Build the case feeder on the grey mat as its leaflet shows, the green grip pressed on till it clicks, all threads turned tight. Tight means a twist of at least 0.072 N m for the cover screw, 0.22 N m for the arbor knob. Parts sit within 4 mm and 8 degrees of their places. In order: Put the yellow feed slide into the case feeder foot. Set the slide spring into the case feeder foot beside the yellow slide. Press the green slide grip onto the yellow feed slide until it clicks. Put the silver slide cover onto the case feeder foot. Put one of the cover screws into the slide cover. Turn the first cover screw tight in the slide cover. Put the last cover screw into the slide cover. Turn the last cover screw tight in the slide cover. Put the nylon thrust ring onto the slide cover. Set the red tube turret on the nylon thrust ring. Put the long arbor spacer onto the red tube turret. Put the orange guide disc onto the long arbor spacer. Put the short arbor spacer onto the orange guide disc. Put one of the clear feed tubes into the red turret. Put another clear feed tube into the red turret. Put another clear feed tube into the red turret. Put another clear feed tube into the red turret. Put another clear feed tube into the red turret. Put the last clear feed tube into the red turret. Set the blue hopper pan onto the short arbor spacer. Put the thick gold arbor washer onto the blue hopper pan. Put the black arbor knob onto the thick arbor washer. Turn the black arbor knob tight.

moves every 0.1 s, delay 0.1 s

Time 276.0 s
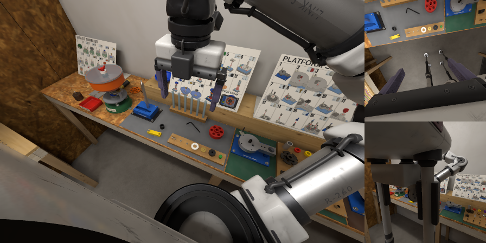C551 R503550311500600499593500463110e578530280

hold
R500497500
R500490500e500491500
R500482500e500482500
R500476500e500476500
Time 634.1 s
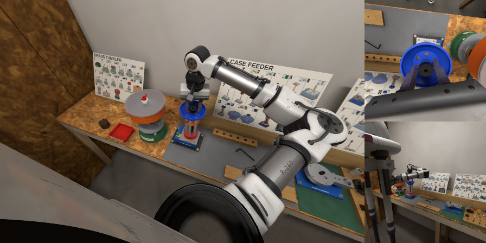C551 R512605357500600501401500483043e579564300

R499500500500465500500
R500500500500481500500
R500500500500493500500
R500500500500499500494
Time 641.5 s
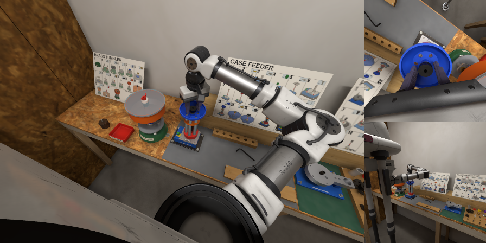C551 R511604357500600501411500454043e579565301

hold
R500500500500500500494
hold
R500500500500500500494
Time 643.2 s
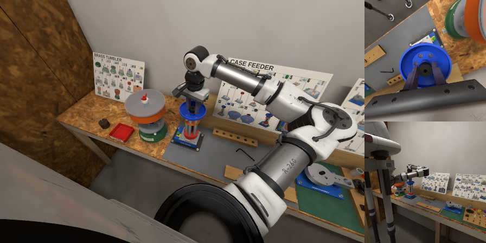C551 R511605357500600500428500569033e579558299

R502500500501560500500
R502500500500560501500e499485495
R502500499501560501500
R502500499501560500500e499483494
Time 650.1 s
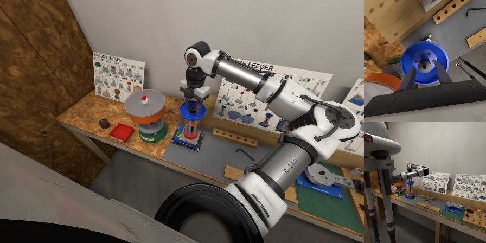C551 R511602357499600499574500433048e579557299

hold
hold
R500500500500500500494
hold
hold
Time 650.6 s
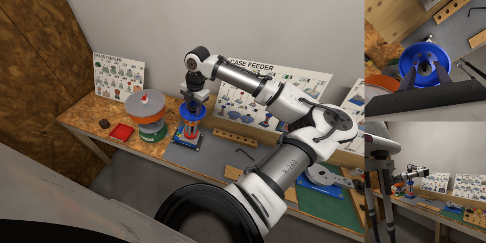C551 R511605357499600500574500433048e579558299

hold
R500500500500500500494
hold
R500500500500500500494
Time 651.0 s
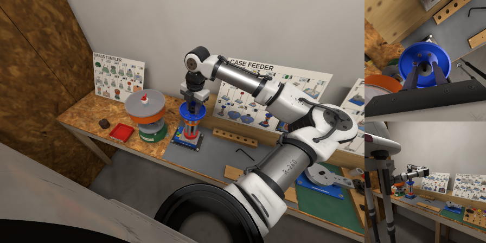C551 R511605357499600500574500433036e579558299

hold
R501500499500500500494
hold
R501500499499500500494
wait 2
R501500499500511500500e499494499
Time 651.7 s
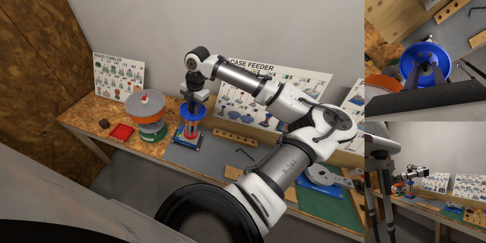C551 R511605357499600500574501433033e579558299

R501500499500523500500
R501500500500539500500
R502500501500550500500e499488497
R502500500500555500504
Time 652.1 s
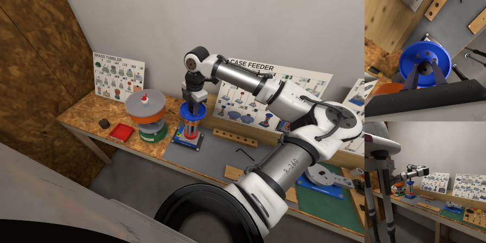C551 R511605357499600500545500411033e579556299

R502500500500554500500e499484495
R501500499500545501500
R501500499500534501500
R501500499500520500500
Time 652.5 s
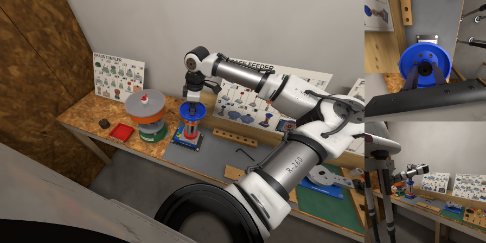C551 R511605357499600500480500402034e579551297

hold
hold
R499500500500501500504
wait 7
R499500500500502500500
R499500500500504500500
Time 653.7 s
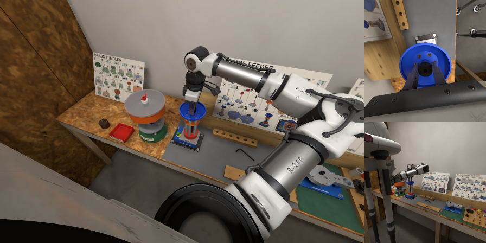C551 R512605357500600500469500405033e578550297

R499500500500504500500
R499500500500504500500
hold
R500500500500503501500
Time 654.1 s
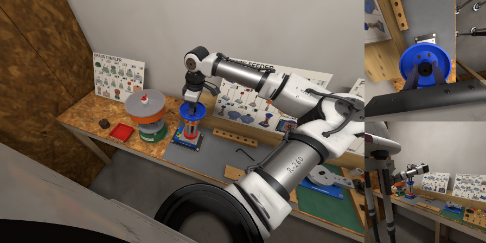C551 R511605357500600500466500406033e578549297

hold
hold
R500500500500501500513
hold
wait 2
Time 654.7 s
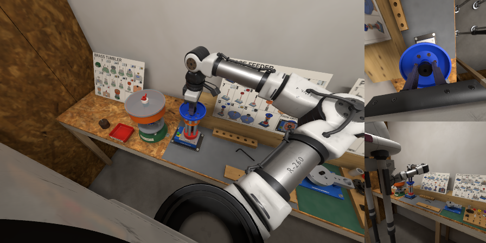C551 R511605357499600500465500406033e578549297

hold
hold
R500500500500501500500
hold
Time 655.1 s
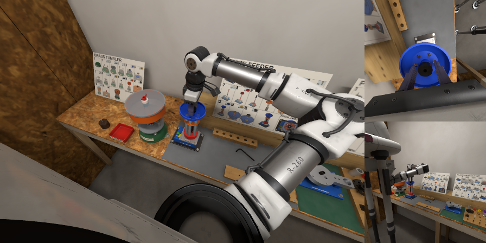C551 R511605357499600500464500407046e579549297

hold
R500488499500500500508e498491498
R500475498500500500522
R500466494
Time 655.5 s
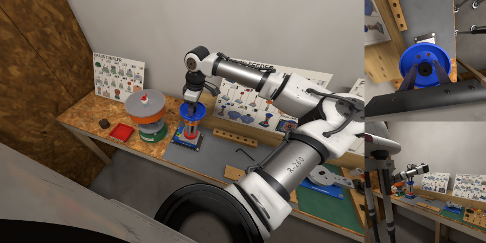C551 R511602357499600500463500407046e578546296

R499466488500500500540
R499465478500500500540
R498466469500500500540
R499471469e503483480
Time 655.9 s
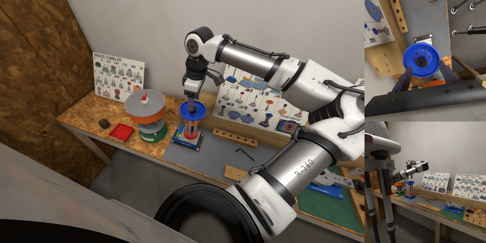C551 R511587350499600501463500407081e579540290

R499479476
R500489487
R500496495
hold
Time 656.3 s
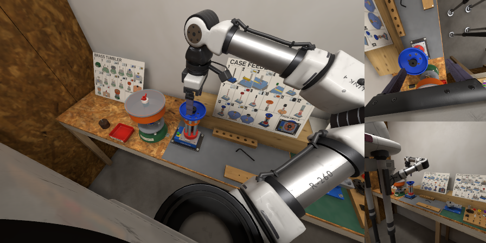C551 R511580342499600501463501407100e580537286

hold
hold
hold
hold
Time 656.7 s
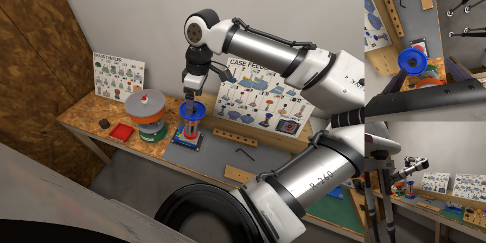C551 R511580342499600501463500407100e580537286

hold
hold
hold
hold
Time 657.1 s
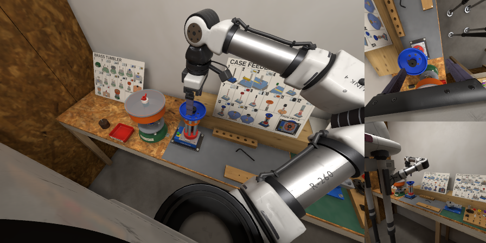C551 R511580342499600500463500407100e580537286

done
